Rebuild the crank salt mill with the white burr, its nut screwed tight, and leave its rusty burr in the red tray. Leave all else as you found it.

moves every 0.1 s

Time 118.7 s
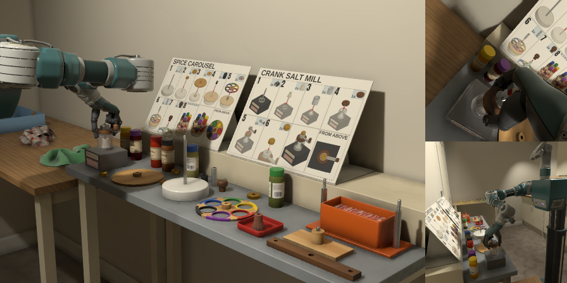C514 R405607733500600500571500571050t515509624i523574625m506574625r490543556l478542551e444548655

hold
R499501500
hold
R499502500
R499501501
R499500501
hold
R499500500
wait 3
R500499501
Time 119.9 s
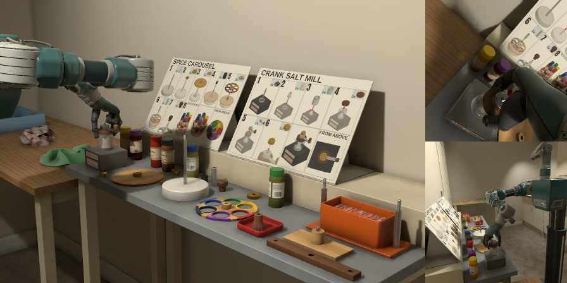C514 R405608733500600500571500571050t515509624i523573625m506573625r490543556l478542551e444548655

R499499501
R499500500
hold
R498501500
R498501500
R499502500
R499502501
Rt501526497i499488498
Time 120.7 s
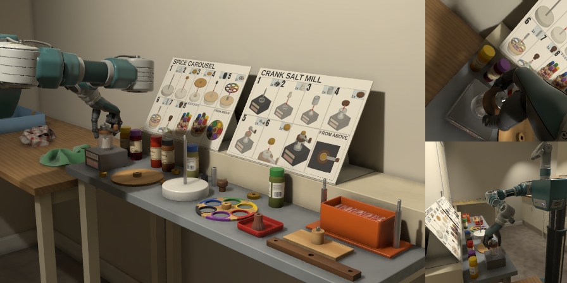C514 R405608733500600500571500571050t516508624i523573625m506573625r490543556l478542551e444548655

R499502500
hold
R499501500
hold
R499501499
R499500500
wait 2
R499500500t501525497i498489498m500490497
Rt500512499i499495499m500495499
Rt500499500i501500500m500500501
Ri501501500m500501500
Rt500499500i500502500m500502500
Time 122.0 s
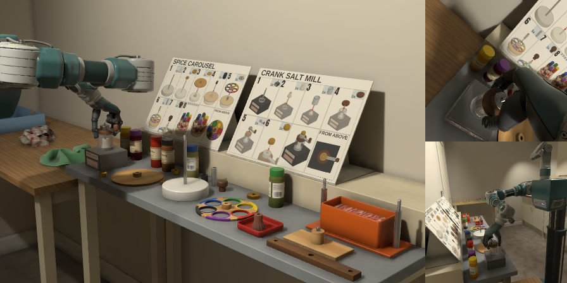C514 R406608733500600500571500571054t515506624i524575626m506574625r490543556l478542551e445548655

Rt500499500i499502500m500502499
R499498500t500498500i500503500m500503500
R499490500t500493500i500513500m500513500r500500503l500500502
R499479500t500505500i500497500m500497500r500497510l501497509
R498464500t500513500i500495500m500495500l501497508
R498456497t500513500i500490500m500495500e504475499
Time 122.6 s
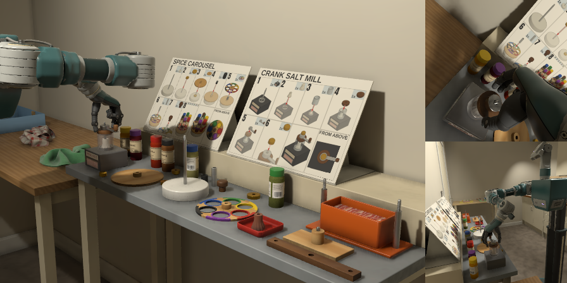C514 R406600733500600500571500571053t515508624i523577626m506576625r490540564l478539558e445545654

R499465480500495500500t500513500m500496500
R501482460500489500500t500502500
R503496446500485500500t500509499i500494499m500492499r500500498l501500498
R503506443499485500500t500502500i500500499m500499500r500500501l501500500
R501521449499486500500t500505499i500498499m500498499r500500501
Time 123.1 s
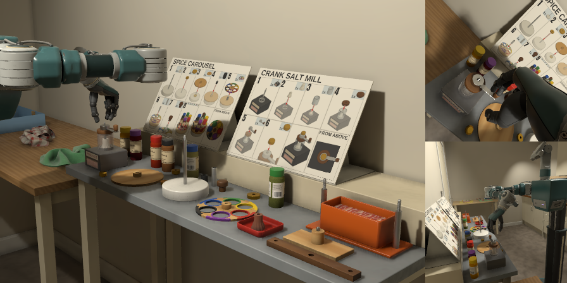C514 R407591713500600501557499582034t516521624i524569625m506570625r490540565l479539558e456540639

R500534460499488500500t499500500i500503500m500503500r500500501l500500501e515515461
R499547476499493500500
R498554490
R498555498
R499548500500499500500e496526496
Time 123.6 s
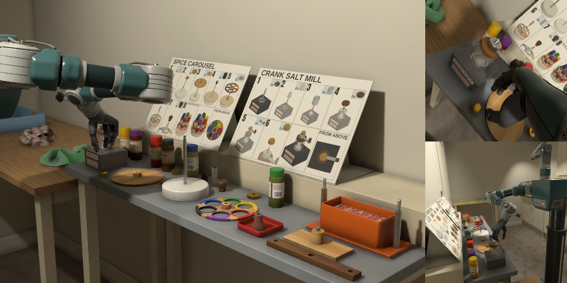C514 R408614702500600500547500588036t515521624i524572625m506573625r490540566l479539559e459553628

R499536499e497517497
R498524499e497512499
R498512499
hold
hold
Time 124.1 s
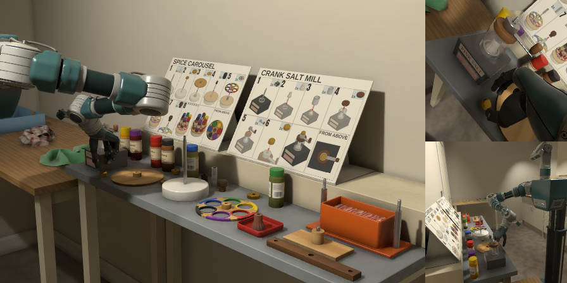C514 R408626702500600500547500588036t515521624i524572625m506573625r490540566l479539559e458558627

hold
R499508500t500501500
R500516500t501506500i500498500m500498500r500500499l500500499
R499520500t500502500i500499500r501500500l501500500
R499516500t500504500i500496500m500496500r500500501l500500501
R499510500500501500500t500503500i500496500m500496500r500500501l500500501
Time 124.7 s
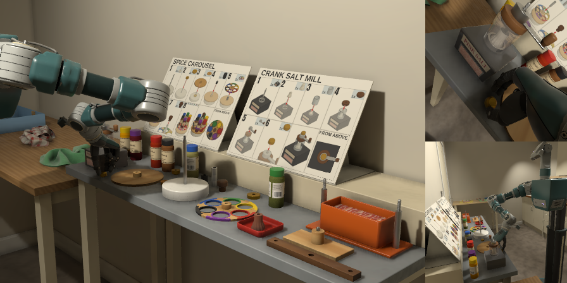C514 R408632702500600500547500588031t515525624i524571625m506571625r490540566l479539559e457563627

Rt500499500m500496500
Rt500497500i500496500m500496500
Ri500496500m500496500
Rm500496500
Ri500496500m500496500
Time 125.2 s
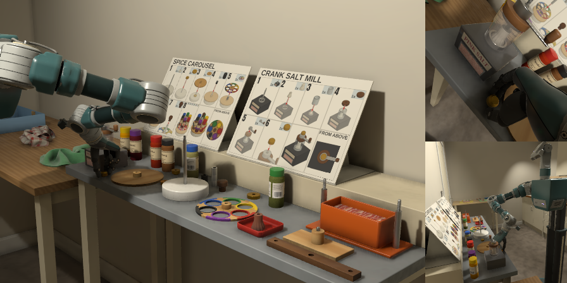C514 R408633702500600500548500588026t515523624i524564625m506564625r490540566l479539560e456563627

Ri500496500m500496500
Ri500496500m500496500
Ri500496500m500495500
Ri500496500m500495500
Ri500496500m501500500
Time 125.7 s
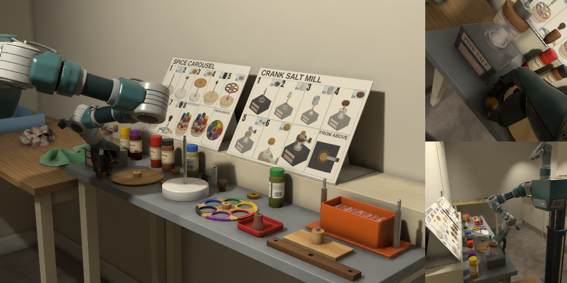C514 R408633702500600500548500588021t515522624i524559625m506558625r490540566l479539560e456563627

Ri500495500m500501500
Rt500505500i500499500m500498499
Rt501513498i499496498m499493498r500500497l500500498
Rt501515497i499496497m499493497l501500497
Rt501512498i499495498m500495498r500500497
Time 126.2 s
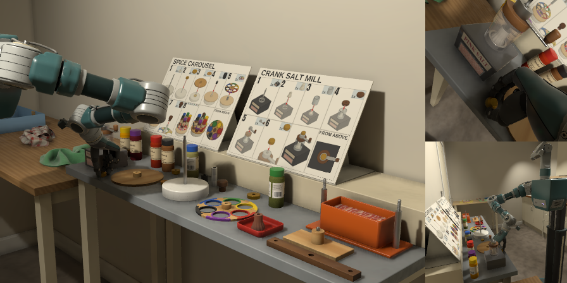C514 R408633702500600500548500588018t515524624i524557625m506557625r490540564l479539558e456563627

Rt501513497i499494498m500494497r500500497l501501497
Rt501515497i498493498m500493497r500500497
Rt501515496r500500497l501500498
R498499500t501516496i498492497m499492496r500500497l500500498
R499494500500496500500l500500498
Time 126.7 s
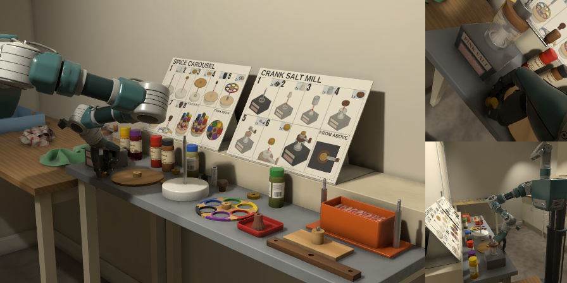C514 R408633702500600500548500588017t515525624i523557625m506557625r490540560l479540555e456563627

R499487500500491500500t501515496r500501497l500500498e507485495
R499479499500486500500e510477492
R498474500501483500500m500492497l500501498e510474490
R499472500500481500500e510471488
R499472500500480500500t500515496r499501499e509470488
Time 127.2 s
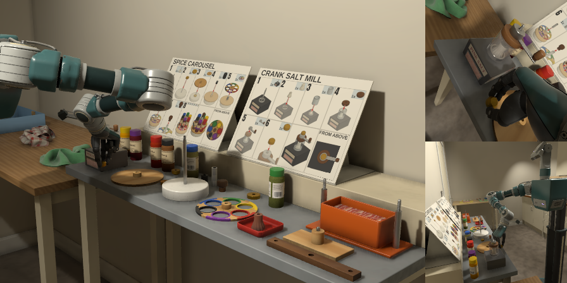C514 R408624702500600501528499596017t515525624i524557625m506557625r490541557l479540552e460553623

R499472500500480500500t500516496m500492496l500501499
R499472500500481501500r500501499
R499471501499481501500t501516496r500501499
R499471500499481500500r500502499
R499471500500481500500t501517496m499491496
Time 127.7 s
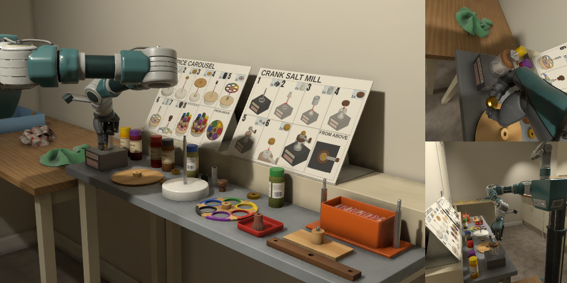C514 R408609702500600500490500600017t515525624i524557625m507557625r490542556l478542551e463537618

R499472500500481501500t501518495i498491496e500467493
R499472501500480501500t501519495m499490495
R499473501500480500500t502521494i498490496
R498476502500481500500
R498479504500481500500
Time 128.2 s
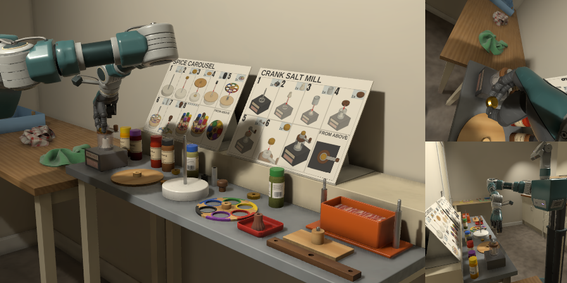C514 R408595702500600500457500590017t515525624i523557625m506557625r490543556l478542551e463523616

R497483505500480500500
R497487506499480500500
R497491508499480500500e499507511
R497493509500480500500e499509512
R497495510500480501500e498511515
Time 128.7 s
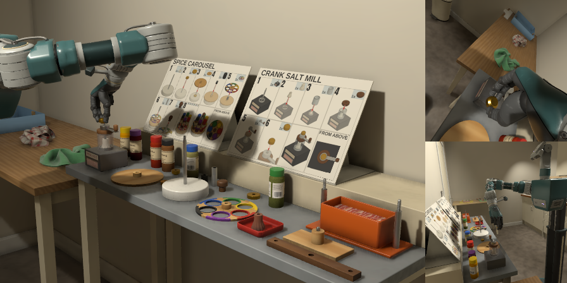C514 R408589706501600500429500570017t515525624i524557625m506557625r490543556l478542551e462524620

R497497510500481501500e497515518
R497498511500481500500e496515520
R497499511500480500500e495514521
R497499512500480500500e493513524
R496499512500480500500e492509523
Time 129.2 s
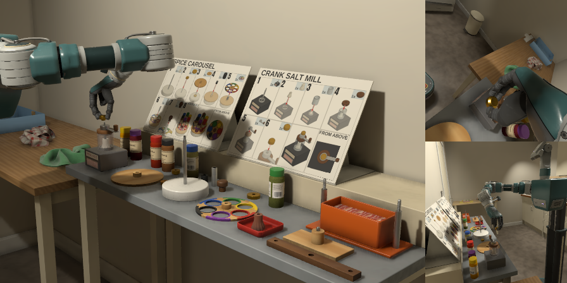C514 R407588712500600500409500541017t515525624i524557625m506557625r490543556l478542551e460531630

R496500512500481500500
R497500512500481500500
R497500512500481500500
R497499512500480500500
R497500511500480500500
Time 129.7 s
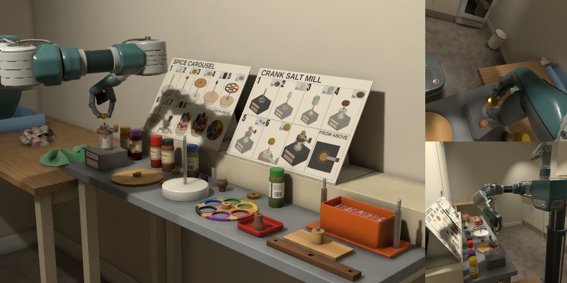C514 R406588717500600500401500511017t515525624i524557625m506557625r490543556l478542551e454535643

R497499512500481499500e483503528
R497499512500481499500e482501527
R497499512500481500500e481501527
R497500512500481500500e479501527
R497500512500481499500e477500527
